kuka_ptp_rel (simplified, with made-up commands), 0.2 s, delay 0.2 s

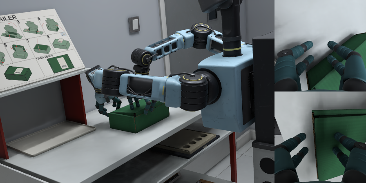R joints 114 8 -106 88 -74 78 -104, 467 32 941, 14 -1 -99, 99 -2 14, 58, tips 18 -37 130, 19 37 130, -19 37 131, -19 -36 130. L joints 98 18 -105 55 -58 58 -91, 650 38 914, 20 -48 -86, -53 -79 31, 30, tips 19 23 131, 19 -23 131, -19 -23 131, -19 24 131. Torso joints 611. Base. Camera -554 1180 1412, 65 -72 -25, -76 -65 -11

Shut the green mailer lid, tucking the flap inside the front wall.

R: PTP_REL {A1 -0.23, A2 0.02, A3 -0.13, A4 -0.11, A5 -0.15, A6 -0.13, A7 -0.13}
R: GRIP(69.5)
R: SET_thumb({thumb_x 0.0, thumb_y -1.2, thumb_z 1.0})
R: SET_ring({ring_x 0.0, ring_y 0.1, ring_z 1.0})
L: PTP_REL {A1 -0.09, A2 -0.13, A3 0.04, A4 -0.29, A5 0.05, A6 0.08, A7 -0.15}
L: GRIP(29.3)
